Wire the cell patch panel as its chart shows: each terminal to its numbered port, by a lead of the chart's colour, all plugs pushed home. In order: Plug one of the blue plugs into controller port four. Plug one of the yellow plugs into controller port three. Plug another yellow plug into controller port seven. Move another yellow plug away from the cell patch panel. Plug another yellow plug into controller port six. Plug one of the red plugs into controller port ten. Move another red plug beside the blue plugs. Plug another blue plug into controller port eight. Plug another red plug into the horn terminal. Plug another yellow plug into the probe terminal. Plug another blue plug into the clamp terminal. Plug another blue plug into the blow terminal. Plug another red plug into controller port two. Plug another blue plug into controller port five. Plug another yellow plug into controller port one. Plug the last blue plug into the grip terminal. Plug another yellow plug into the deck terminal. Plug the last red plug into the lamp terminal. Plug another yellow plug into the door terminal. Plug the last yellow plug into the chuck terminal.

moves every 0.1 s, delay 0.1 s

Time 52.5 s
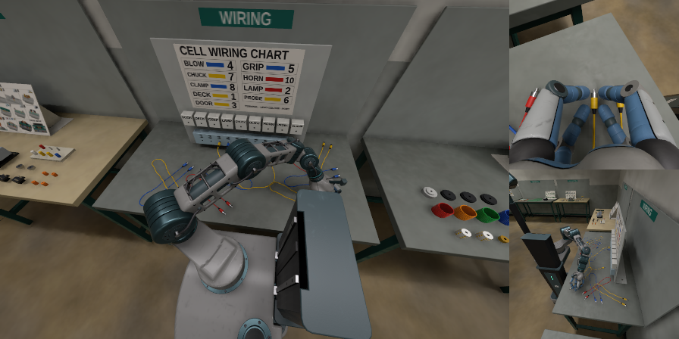C551 R582673340551580469415542470023t500479657i521500656m500521656r479500656e490593336 E417552

R499509501500500499500t500511495i483500492m500484492r516500492
R500505501t500503499i496500499m500496499r504500499
Rt500507497i489500495m500489495r511500495
Rt500512494i483500489m500478487r522500487
R500503500t500511494i484500490m500479488r520500488
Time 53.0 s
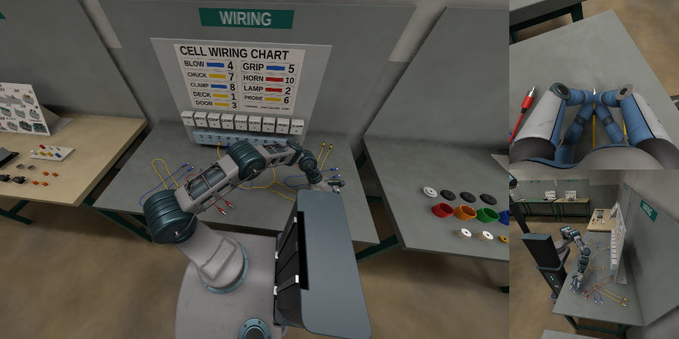C551 R582675341552580469415543470009t500487653i509500652m500515654r485500654e491595337 E417552

Rt500511493i483500488m500475484r525500484
Rt500512492i482500487m500473482r526500482
R500504500
hold
hold
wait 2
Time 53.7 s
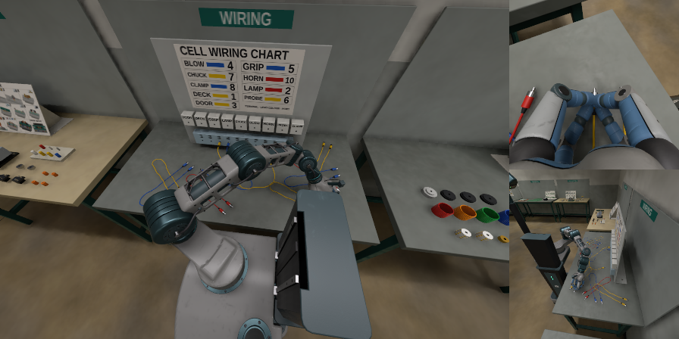C551 R582675341552580469415543470007t500489652i506500651m500515655r485500654e491595336 E417552

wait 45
R500503499t500511493i484500488m500474482r525500483
R500502499t500504498i493500495m500483490r516500491
R500501500t500493502i508500503m500499499r501500499
R500500500t500491505i512500507m500505503r494500503
R500501500i512500506r494500503
R500503500m500505503r494500504
Rt500503501i498500502m500498502r502500502
R500502500t500505500i497500501m500496501
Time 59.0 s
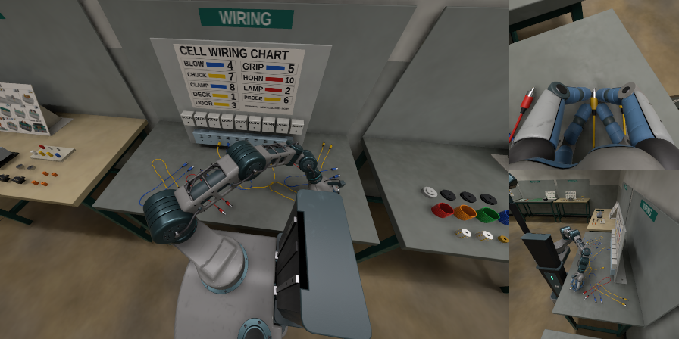C551 R582675341552580469415543470020t500480657i519500657m500519657r480500657e491595336 E417552

Rt500505500i495500500m500501500r500500499
Rt500502499i496500498m500495497r506500497
Rt500508495i487500492m500484491r517500491
Rt500515490i476500484m500473484r528500484
Rt500519488i472500480m500465477r535500477
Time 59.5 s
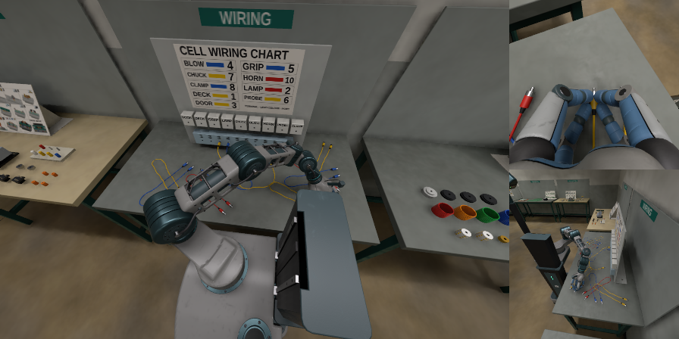C551 R582676341551580469415543470011t500487656i511500655m500517657r482500657e491595336 E417552

Rm500468478
hold
hold
Rm500468478
hold
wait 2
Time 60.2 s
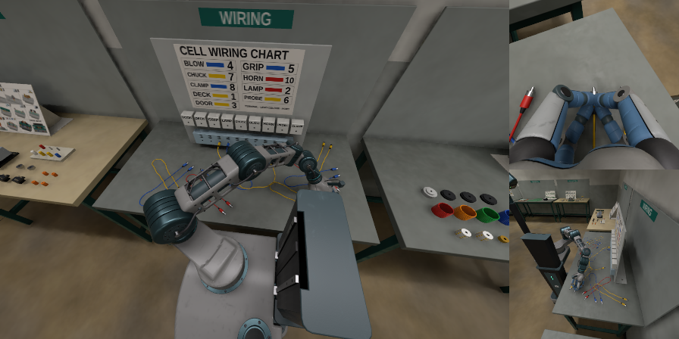C551 R582676341552580469415543470005t500490654i507500653m500514656r485500656e491595336 E417552

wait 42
R500496500
R500491500
R500482500
R499476498
R495469490501497502500
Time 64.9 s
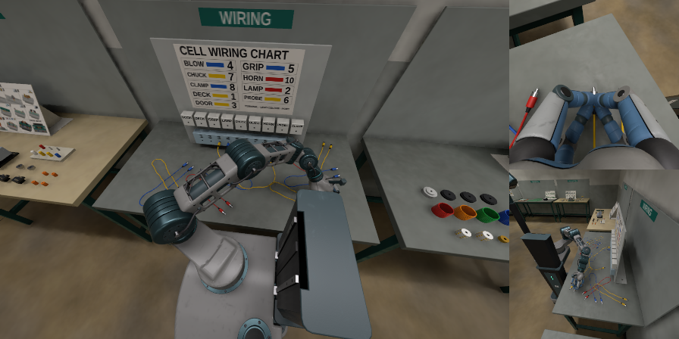C551 R582671341552580469415543469005t500490654i507500653m500514656r485500656e490593336 E417552

R488466482501492506500
R476463482501485510500
R466465489501480513500
R459470499501476513500e472455467
R456477506502474513500e473454475
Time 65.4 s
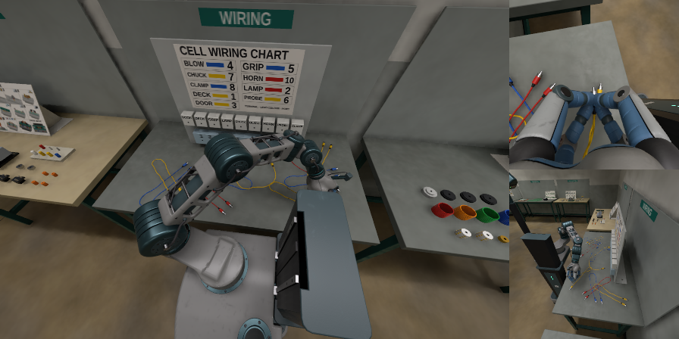C551 R570654335546587482419532450005t500490654i507500653m500514656r485500656e481576322 E417552

R455483514502472512500e473459481
R454486519502471511500e475466486
R453489523502471509500e475472490
R453492526503471507500e476477492
R454495529503470505500e478482495
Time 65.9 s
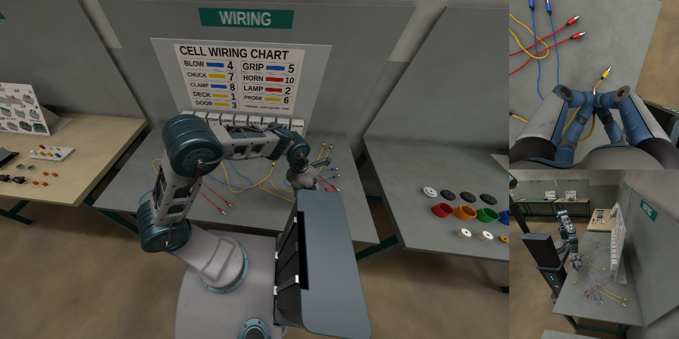C551 R546646344533594504449522417005t500490654i507500653m500514656r485500656e467556312 E417552

R455497531504470504500e480485497
R456500534505471502500e482489497
R457502537506472500500
R458503538506472498500
R460505539507473497500
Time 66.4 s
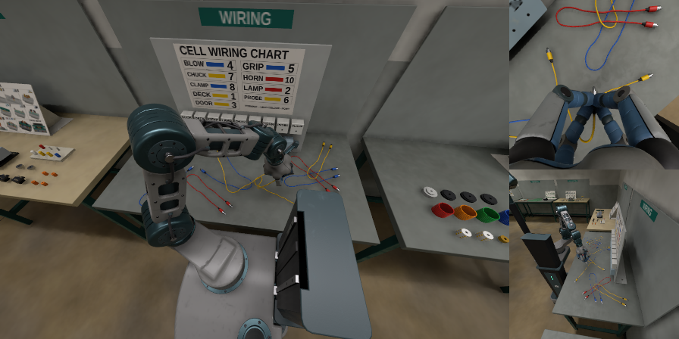C551 R523645362523594526496528404005t500490654i507500653m500514656r485500656e456549310 E417552

R463508542508475496500
R465510544509476495500
R468512547510477494500
R471514549510479494500
R477517552510482494500
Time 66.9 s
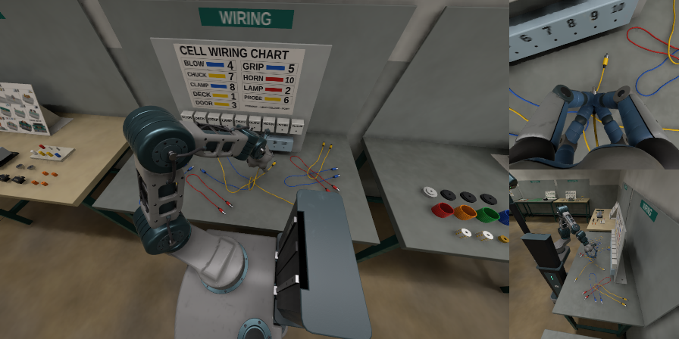C551 R505650385515586548540539417005t500490654i507500653m500514656r485500656e454551311 E417552

R482520553509485494500
R488520549508489495500
R494518542506492496500
R499514531504496498500
R502510522502498499500
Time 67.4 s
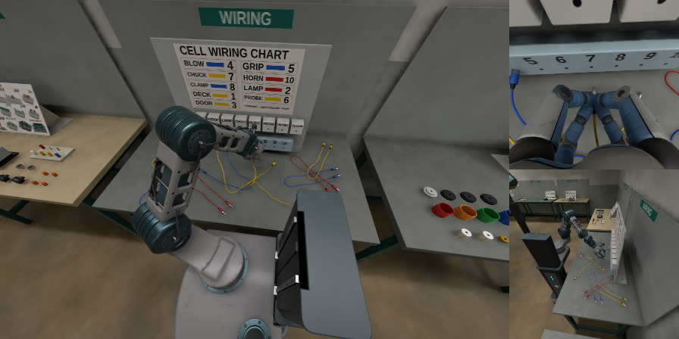C551 R497659409510579561560544433005t500490654i507500653m500514656r485500656e461559324 E417552

R502505512
hold
R500500500501500500500
hold
hold
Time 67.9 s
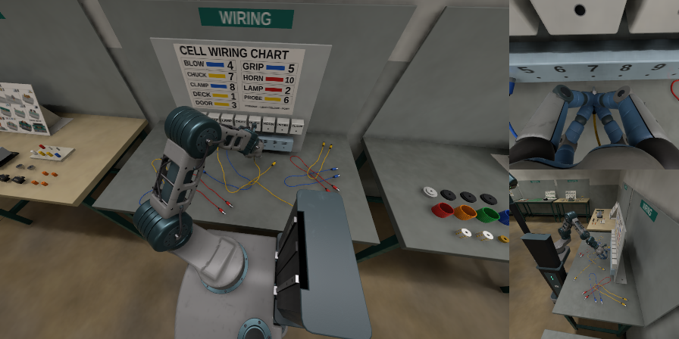C551 R498661414510578562561544435005t500490654i507500653m500514656r485500656e463562329 E417552

hold
hold
R501500505
R502500511
R502500511
R501500508
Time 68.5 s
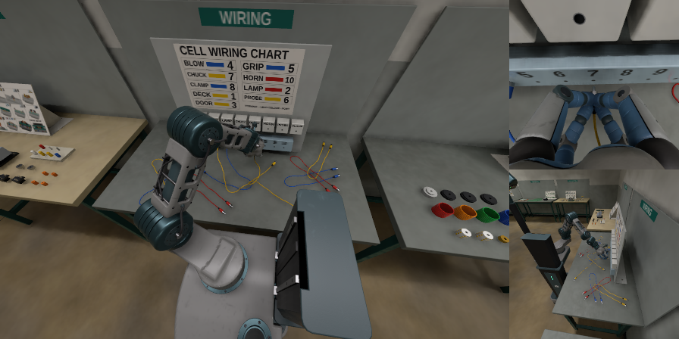C551 R498661417510578562561545435005t500490654i507500653m500514656r485500656e463562330 E417552

R501500506
R501500506
R501498506
R500495505
R500495506
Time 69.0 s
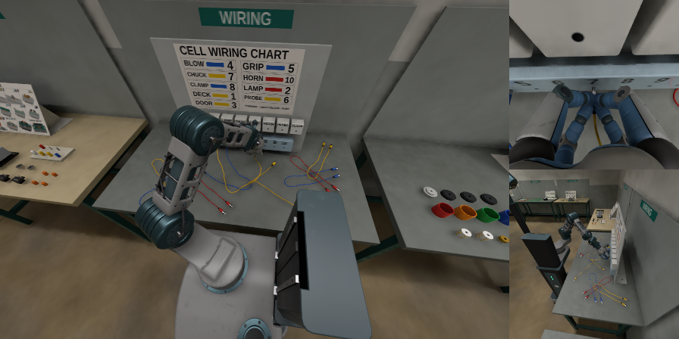C551 R499661419510578562561544434005t500490654i507500653m500514656r485500656e464563333 E417552

R501496508
R501497509
R501497510
hold
hold
